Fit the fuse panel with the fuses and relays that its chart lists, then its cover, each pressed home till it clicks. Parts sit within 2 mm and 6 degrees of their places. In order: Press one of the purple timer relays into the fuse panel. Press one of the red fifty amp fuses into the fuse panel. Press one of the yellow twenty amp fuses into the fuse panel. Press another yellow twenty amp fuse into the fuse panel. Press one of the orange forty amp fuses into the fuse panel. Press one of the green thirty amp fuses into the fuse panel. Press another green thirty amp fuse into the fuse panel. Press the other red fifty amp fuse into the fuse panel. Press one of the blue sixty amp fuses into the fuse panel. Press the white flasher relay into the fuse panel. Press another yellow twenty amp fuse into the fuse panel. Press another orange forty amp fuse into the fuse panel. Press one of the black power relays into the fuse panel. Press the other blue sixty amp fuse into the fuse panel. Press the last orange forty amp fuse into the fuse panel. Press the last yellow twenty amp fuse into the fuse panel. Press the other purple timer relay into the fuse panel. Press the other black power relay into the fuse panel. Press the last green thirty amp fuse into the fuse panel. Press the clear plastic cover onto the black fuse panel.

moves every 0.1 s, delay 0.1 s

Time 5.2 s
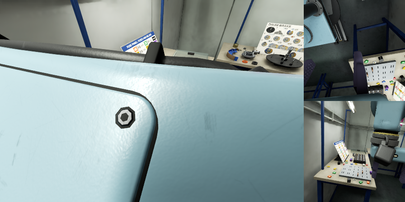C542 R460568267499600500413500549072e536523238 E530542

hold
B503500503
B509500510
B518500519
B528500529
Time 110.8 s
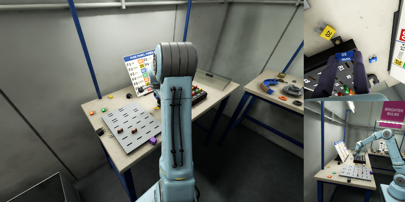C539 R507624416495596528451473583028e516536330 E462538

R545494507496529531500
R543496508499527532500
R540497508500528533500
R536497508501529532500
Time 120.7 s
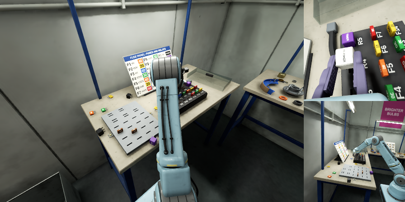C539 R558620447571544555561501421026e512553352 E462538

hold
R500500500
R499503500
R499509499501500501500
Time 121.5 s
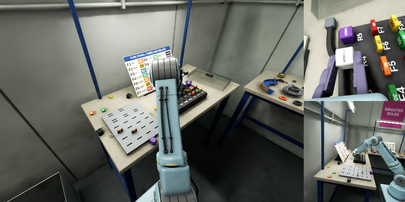C539 R558625447570544556562501422026e512555354 E462538

R500512500
R500516500499500501500
R500516500497500502500
R500515500
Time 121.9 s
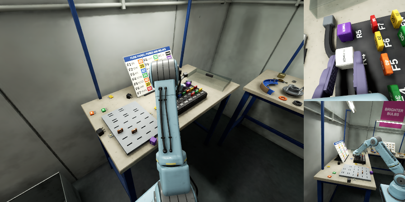C538 R558628447570543557562502422026e511556356 E462538

hold
hold
R500516501
R500518501
hold
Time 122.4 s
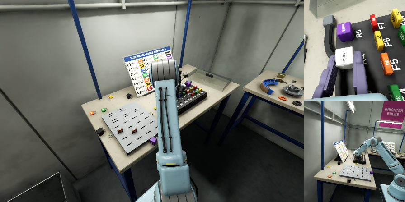C538 R558628448570543557562503422026e511556356 E462538

hold
R500520501495500502500
R500521501
R500521501
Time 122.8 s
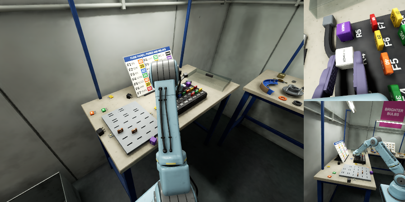C538 R558629448570543557562503422026e511557356 E462538

hold
hold
R500509500497499501500
R500501500498500499510
R500499500
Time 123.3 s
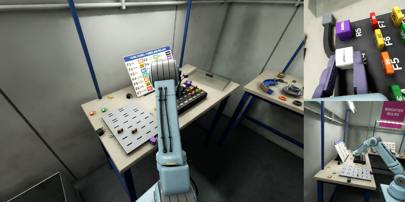C538 R558629447570544557562503422026e511557356 E462538

hold
hold
R499499500
R496494497
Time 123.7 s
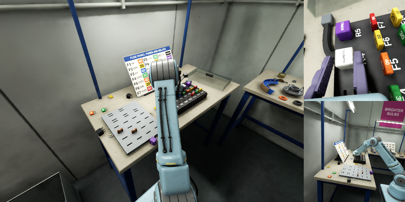C539 R558629447570544556562501422037e511557355 E462538

R492488493499499500500
R483482485496498503500
R474479477491496505500
R465486467484494508500
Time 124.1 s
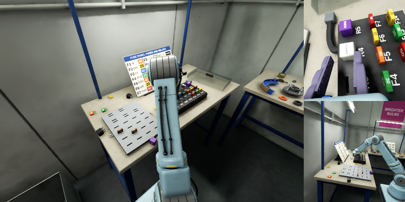C539 R553623442568548556564499423037e510552350 E462538

R458497460478491512500
R453504456477490513500
R450507454479490514500e513481471
R448514453480488517500
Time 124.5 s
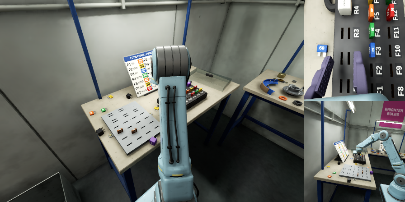C539 R534621425550573546575489435037e512539336 E462538

R451518454480486521500
R459523462483487521500
R469525472486490518500
R482522484490494511500
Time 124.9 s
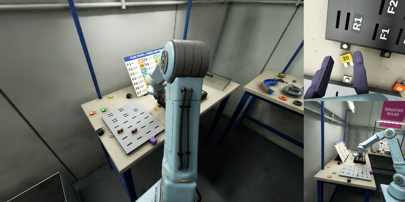C538 R514629406519593531588497453037e519534327 E462538

R493516493494497505500
R498510498
hold
hold
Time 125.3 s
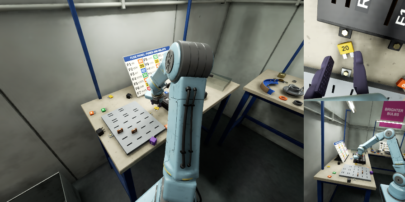C539 R511635403511596524590500457037e523536329 E462538

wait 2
R500507501499498500500
R500514501499496500500
R501516502500496500500
R501514502
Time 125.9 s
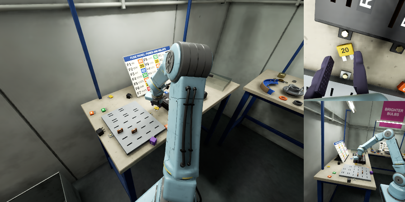C539 R511638404511597523591500459037e523537331 E462538

R501511502
R500506502
R500502500
R500501500
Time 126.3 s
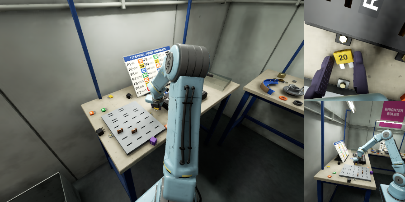C539 R511642405510597524592500461037e523539334 E462538

hold
hold
R500500500500500500463
hold
hold
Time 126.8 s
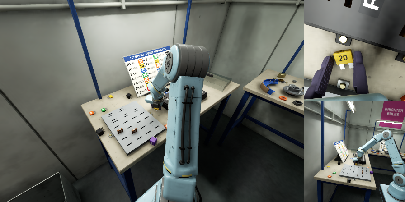C539 R511643405510597524592500461036e523539334 E462538

hold
hold
hold
R500496500
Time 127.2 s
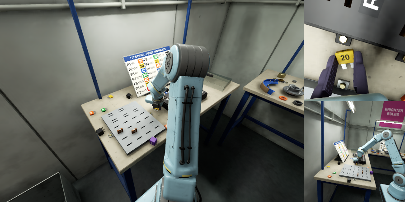C539 R511643405510597524592500461028e523539334 E462538

R500490500
R500482502500505501500
R498474505499514501500
R495475509498525501500
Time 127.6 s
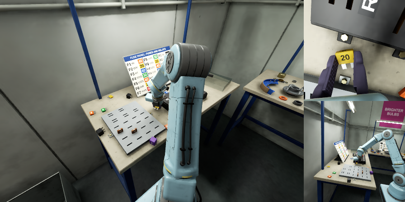C539 R511638405510597524591501458028e523537332 E462538

R493484514497536501500
R491492518497544501500
R488496521497546500500
R486498524498546500500
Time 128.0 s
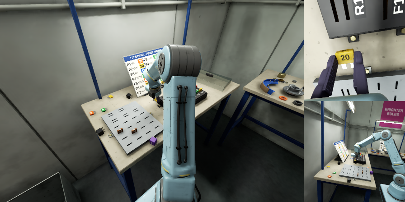C539 R508630411518598512559500419028e517540336 E462538

R484501529500545499500
R484503529502544498500
R484506526502545498500
R487509522501546499500
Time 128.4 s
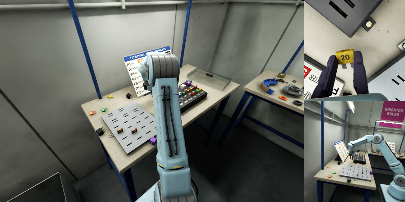C539 R501630423522598497493499400028e507551350 E462538

R489511519500545499500
R490516515499540498500
R492523511498532498500
R496523506498520499500
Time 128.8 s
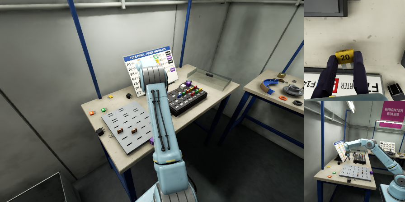C539 R496635431518597484432500426028e500566362 E462538

R499517502
R499509500
R500503500501500500500
hold
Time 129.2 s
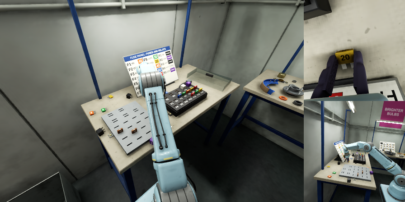C539 R495642433515597479420499440028e499573366 E462538

hold
R500501500499500500510
hold
hold
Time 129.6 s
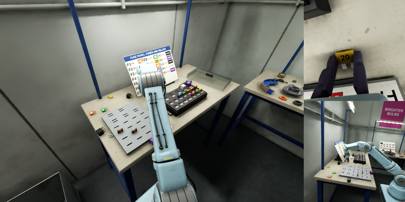C539 R495642433515597479420500440028e499573366 E462538

hold
R501499501
R500493500
R499486499502500502500
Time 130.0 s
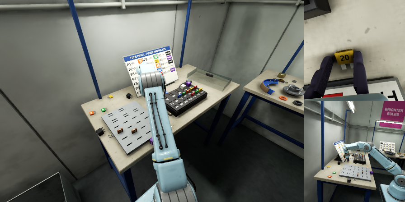C539 R495642433515597479420499440038e500573366 E462538

R498476498510499511500
R499471498517498519500
R502477496520499521500
R501489496520500520500
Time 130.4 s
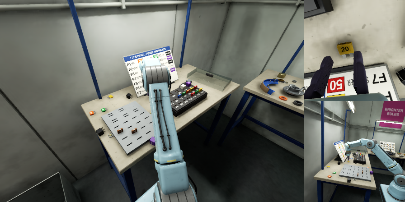C538 R494633432501600492421496438038e506561359 E462538

R501494496520500518500
R501500497521501514500
R502505498522503511500e516481479
R502508499517503507500e510489487
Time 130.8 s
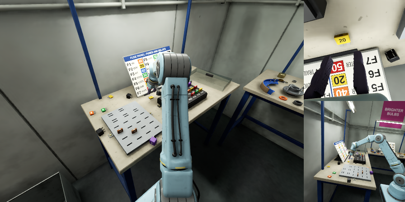C538 R495631431475594523423495437038e518547346 E462538

R502509499509503503500
R501508500504502502500
hold
hold
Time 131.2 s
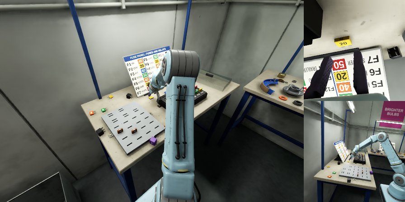C539 R496634430470587540420500440038e522545343 E462538

hold
R499507502
R498514504500501500500
R498516504
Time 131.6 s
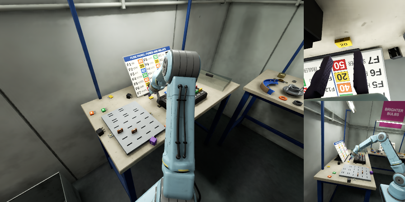C538 R496635431470587540420500440038e522545344 E462538

R498514503
R499511502
R499506502
R500502500
